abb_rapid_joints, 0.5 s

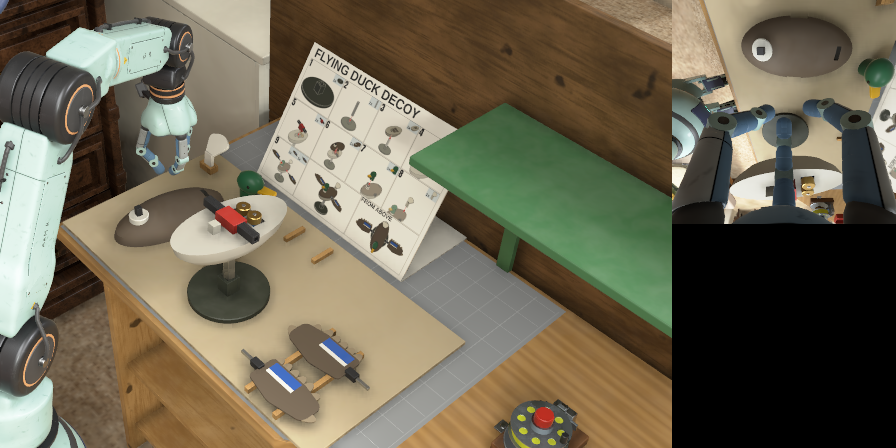R joints -27 8 95 -6 69 64, 400 192 190, -2 -2 -100, 82 -57 -1, 22, tips 0 -20 147, 28 16 147, -4 2 146. Torso joints 151. Base. Camera -365 -949 1268, 54 52 -66, 72 -69 6
MoveAbsJ [-27.0,7.8,94.9,-5.9,69.0,63.6], vmax, fine, tool0;
g_MoveTo 22.3;
Set_thumb [0.0,-20.4,146.6];
Set_index [28.0,16.4,146.8];
Set_middle [-4.0,2.3,146.3];
Set_torso [150.7];
Set_base [0.0,0.0,0.0];

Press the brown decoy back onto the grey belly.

g_MoveTo 9.1;
Set_thumb [0.0,-10.6,146.6];
Set_index [18.6,10.9,146.9];
Set_middle [-3.9,2.1,146.3];
Set_base [0.0,0.2,0.0];
